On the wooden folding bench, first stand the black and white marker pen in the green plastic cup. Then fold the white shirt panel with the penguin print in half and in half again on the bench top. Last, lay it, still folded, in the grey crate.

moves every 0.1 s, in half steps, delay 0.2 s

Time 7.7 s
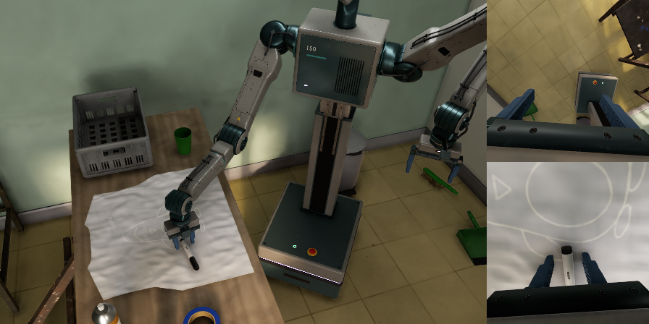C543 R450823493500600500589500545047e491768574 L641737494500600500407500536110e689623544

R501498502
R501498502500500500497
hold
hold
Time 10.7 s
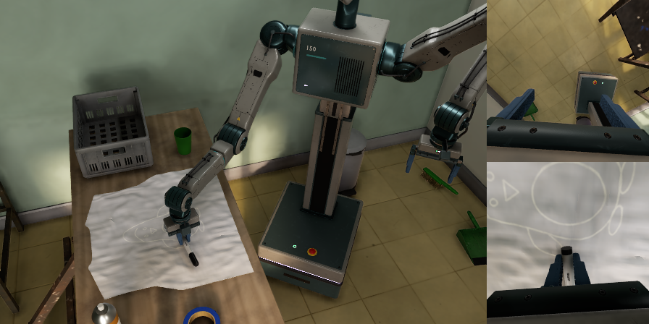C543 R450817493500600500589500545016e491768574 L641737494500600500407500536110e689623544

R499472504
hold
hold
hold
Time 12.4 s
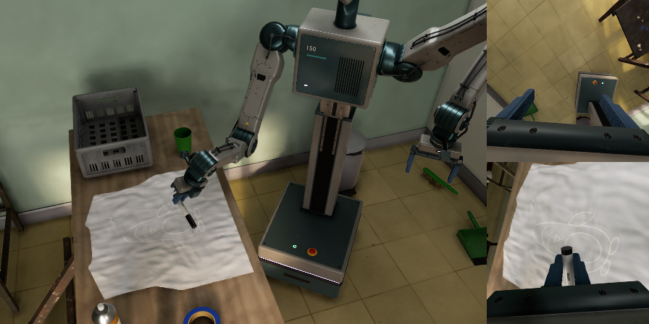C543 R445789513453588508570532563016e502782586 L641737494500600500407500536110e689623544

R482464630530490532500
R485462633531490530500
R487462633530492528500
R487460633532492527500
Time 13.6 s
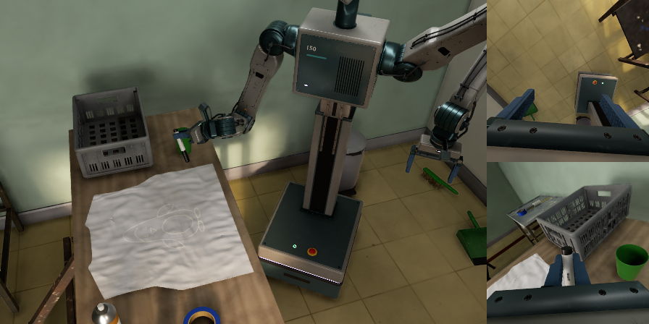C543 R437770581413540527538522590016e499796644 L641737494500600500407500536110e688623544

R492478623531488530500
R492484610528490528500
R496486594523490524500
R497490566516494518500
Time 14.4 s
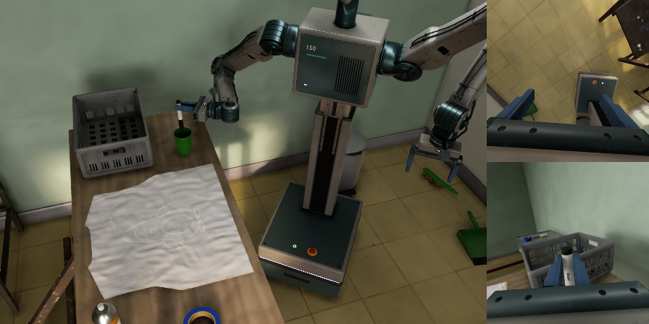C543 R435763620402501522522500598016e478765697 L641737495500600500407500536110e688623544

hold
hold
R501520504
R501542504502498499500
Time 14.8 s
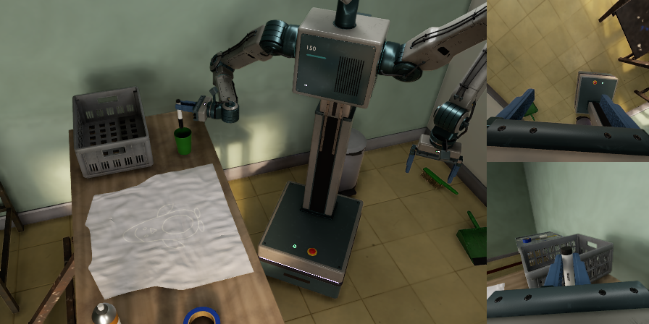C543 R435763620402500522522500598016e477764698 L641737494500600500407500536110e688623544

R504566505
R503576503
R503584503500500500500
R501586502
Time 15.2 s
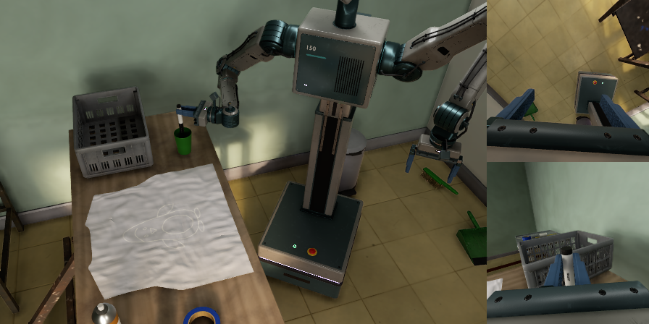C543 R435771621402500521521499598016e484768699 L641737494500600500407500536110e688623544

R501582502
R501574502
R501558502
R503542501
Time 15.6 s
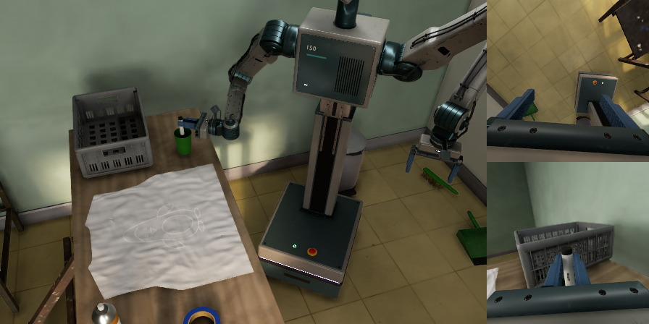C543 R435786621402499521521499598016e498776698 L641737494500600500407500536110e688623544

R503522501
R501508502500500500530
hold
hold
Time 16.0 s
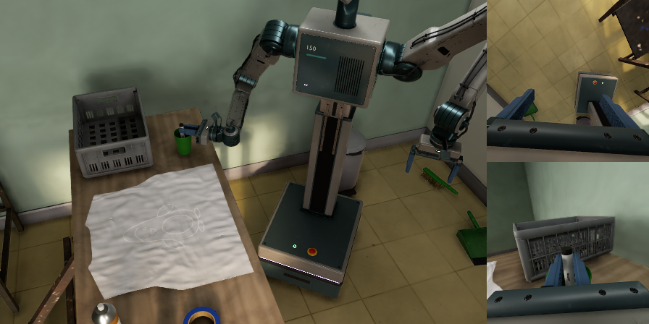C543 R435794621402500521521499598016e504780697 L641737494500600500407500536110e688623544

hold
hold
hold
hold
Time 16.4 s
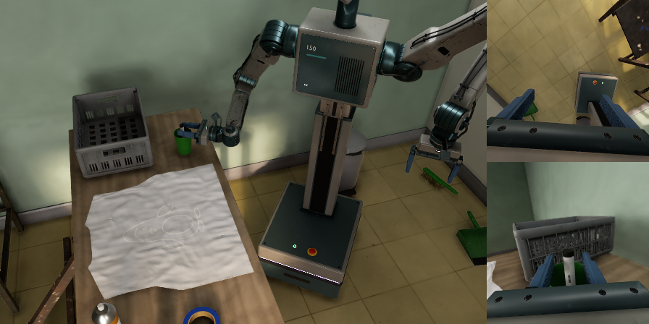C543 R435794621402499521521499598046e504780697 L641737494500600500407500536110e688623544

R501496502
hold
R501488502
R501478502
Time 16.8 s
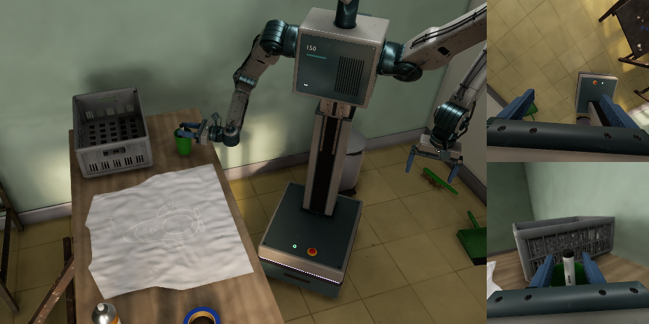C543 R435794621402499521521499598046e504780697 L641737494500600500407500536110e688623544

R501460502
R501442502
R501428502
R501420502
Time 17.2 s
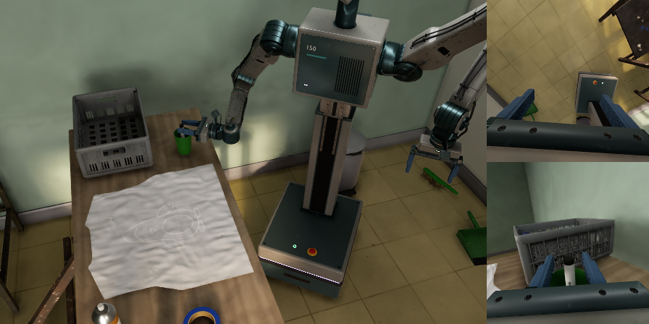C543 R435790621402500521521499598046e502778698 L641737494500600500407500536110e688623544

R501424502
R501436502
R501460502
R501480502
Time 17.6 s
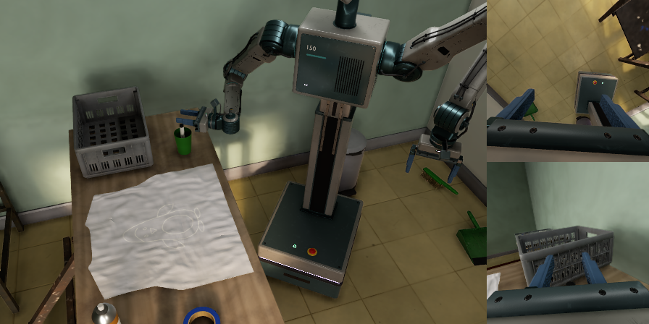C543 R435776621402500521521499598046e492772699 L641737494500600500407500536110e688623544

hold
hold
hold
hold
hold
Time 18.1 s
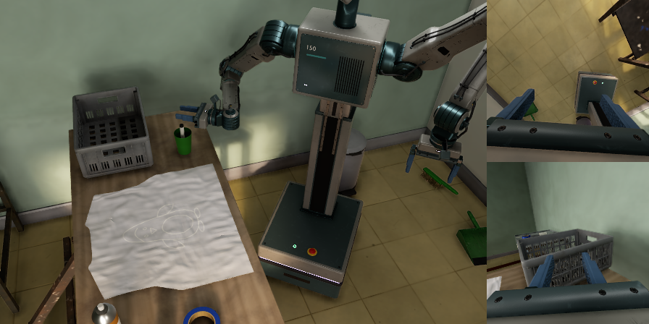C543 R435772621402499521521499598046e487770700 L641737494500600500407500536110e688623544

L502498499499502503500
L504500499499504504500
L507502496500506506500
L509502495501506508500
L510502492499508511500
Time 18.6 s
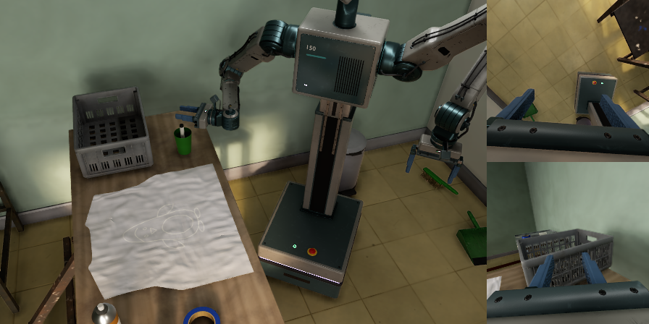C543 R435773621402500521521499598046e487770699 L641737494499600500407499538110e689624544

L509504491497510511500
L509506491496512514500
L511508488497514516500
L513510487497514516500
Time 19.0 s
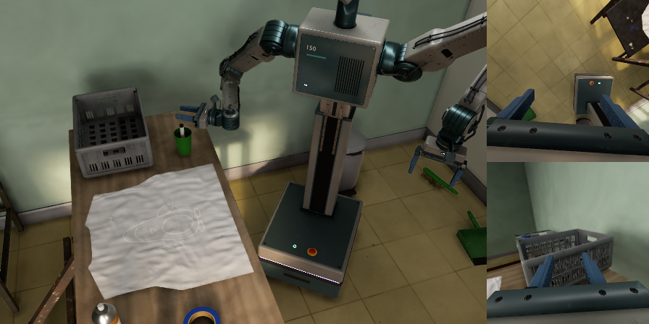C543 R435773621402499521521499598046e487770699 L642738492493600500409494542110e697628544

L515514487496516518500
L512516485494516519500
L512518485492518522500
L512520485492518522500
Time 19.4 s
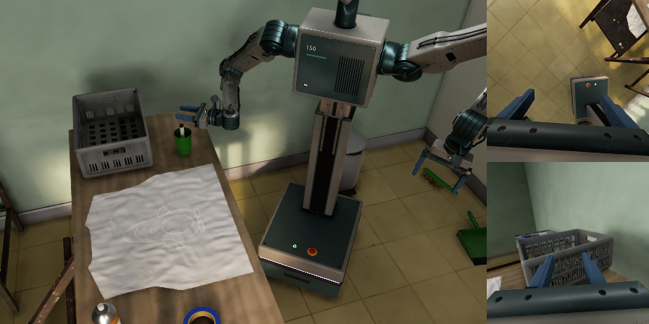C543 R435773621402499521521499598046e487770699 L645741490481598498415485551110e708638545

L512524485492518522500
L510528486491518524500
L508532485489520525500
L504536486487520525500
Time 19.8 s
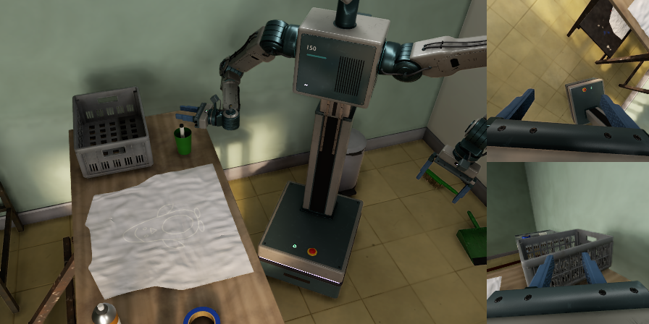C543 R435772621402499521521499598046e487770699 L647745487468595497424476561110e721654547

L502540487485520524500
L497542491483518525500
L492546490483518525500
L489548491484518527500e524646522
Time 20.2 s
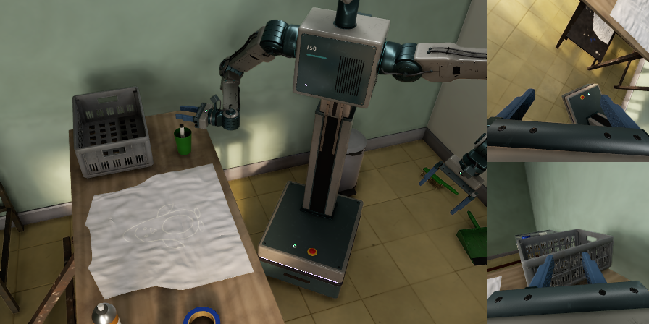C543 R435772621402499521521499598046e487770699 L648751484455589495435471570110e732675550

L485552492483518525500e512642523
L477552493481518525500e504658526
L471554495481516525500
L463554497480516523500
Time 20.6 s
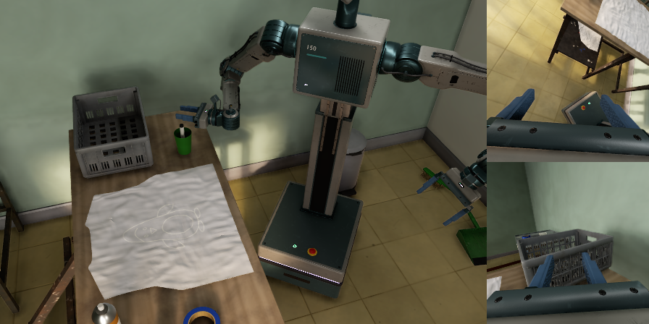C543 R435772621402499521521499598046e488770699 L646761482439579492450470581110e737702554

L460554499480514523500
L453550499478514524500
L448546496478512524500
L443540494480508523500
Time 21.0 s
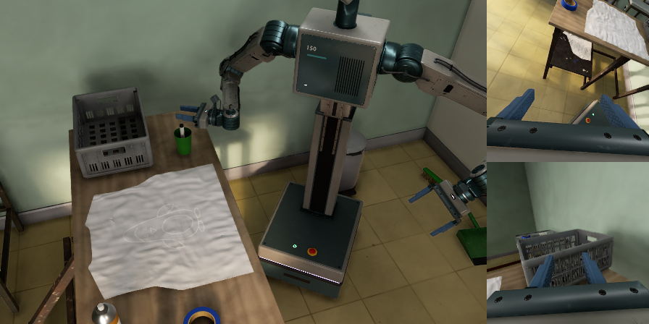C543 R435772621402499521521499598046e487770699 L639771481427567489463474589110e734729558

L439534489482506523500
L437528487482504523500
L432524487484502522500
L430520487484502522500
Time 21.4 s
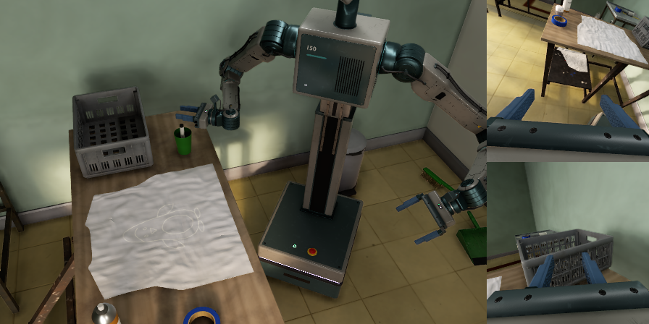C543 R435772621402499521521499598046e487770699 L629779479417554486472480594110e725752562

L429518490486502522500
L430514492485502520500
L430510494487502517500
L434508497488502515500
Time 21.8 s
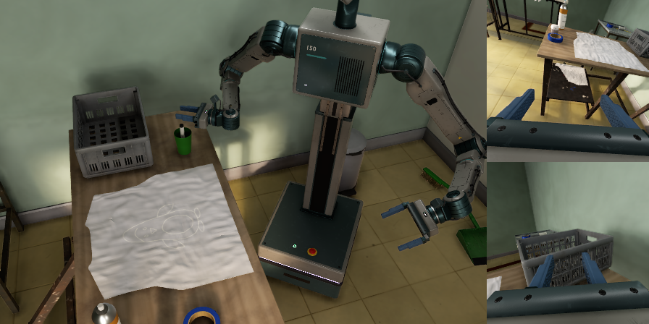C543 R435772621402499521521499598046e487770699 L617783476410541483475486596110e711770564

L438504497490502514500
R501498502 L442504498492502513500
L447500499491502511500
L453498499493502511500
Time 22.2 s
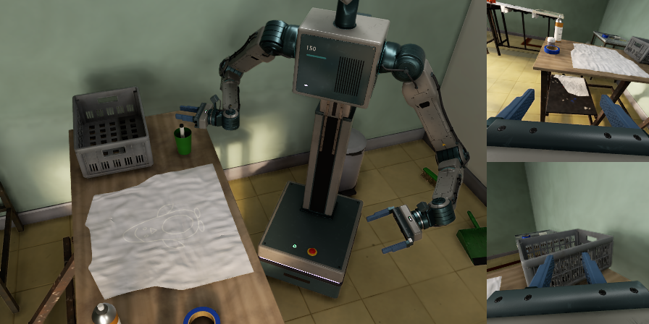C543 R435773621402500521521499598046e487770699 L605785475407531482478490597110e697782565

L460498501494502508500
L466498501496500506500
L475498502496500506500
L484496501
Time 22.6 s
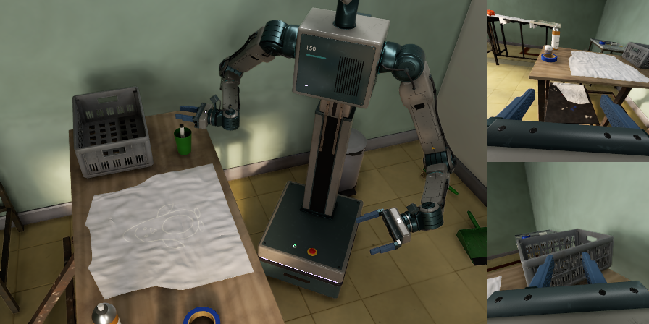C543 R435773621402499521521499598046e487770699 L596785474405525482480493598110e687788565

hold
hold
L501498502
hold
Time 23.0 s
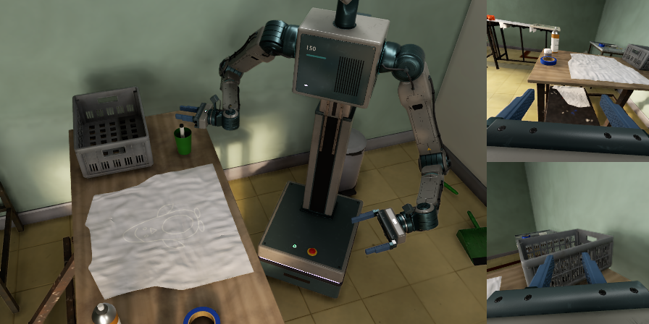C543 R435773621402499521521499598046e487770699 L593785474404523481480494598110e682790566

hold
L501498502
hold
L501496504
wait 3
R508504493499498492500 L482502502499504496500
R515512482502494480500 L458508501499510490500
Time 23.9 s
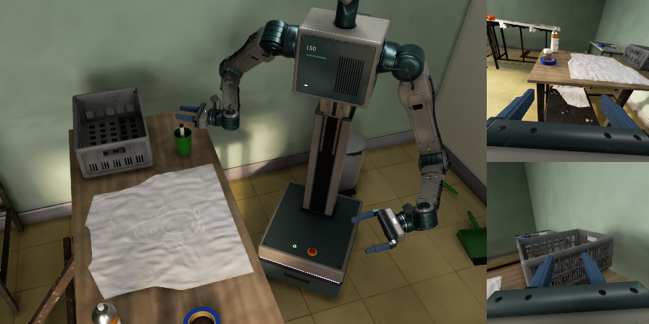C543 R435773621402499521521499598046e487770699 L593785475404523481480494598110e682790566

R524520471502492468500 L433512501499514484500
R528522465504490461500 L418516500500516481500
R534526461503490457500 L411518500499518479500
R535526461504490456500 L410518501499520477494
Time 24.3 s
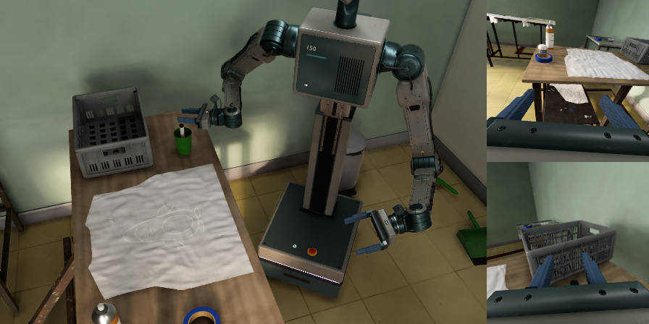C543 R438775617402512518518495598046e489772698 L585787475405529487485496599110e674792563

R537528460504488456500 L410520501499520477500
R537530460504488456500 L408518501499520477489
R536532463503488457500 L408518501499520477500
R534536463503488457497 L408518501499520477494
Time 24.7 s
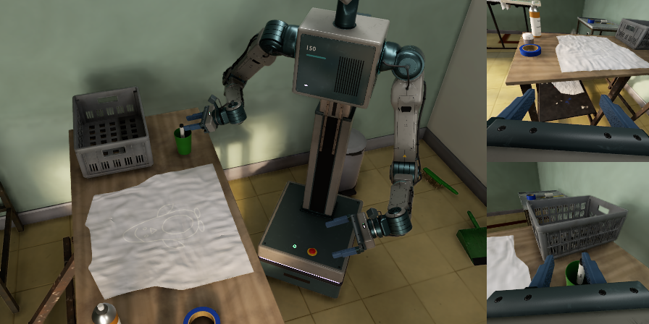C543 R444780610408537513509489599046e491778692 L569791474409541498497497600099e653794557

R532538468500486456500 L408518501499520477500
R530538471500486456500 L410518501499520477493
R530538475500486456500 L412516502499520477500
R528536478501486458500 L416516501499518479492
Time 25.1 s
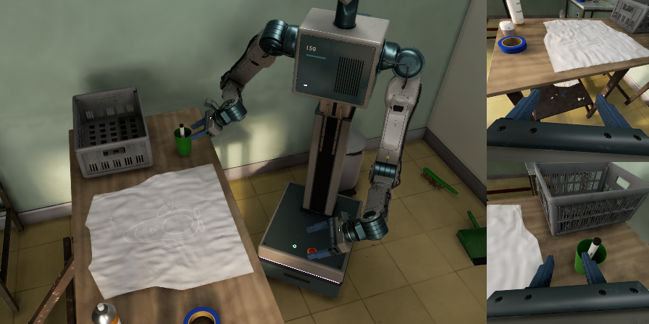C543 R450787604420560507498486599046e489780687 L552795474416553509509497600086e632791551

R530534482501484458500 L418516500497518480500
R530532484501484458497 L420516499497516480491
R530530484502486455500 L422514501496516480500
R530528484502486455500 L424512500496516480491
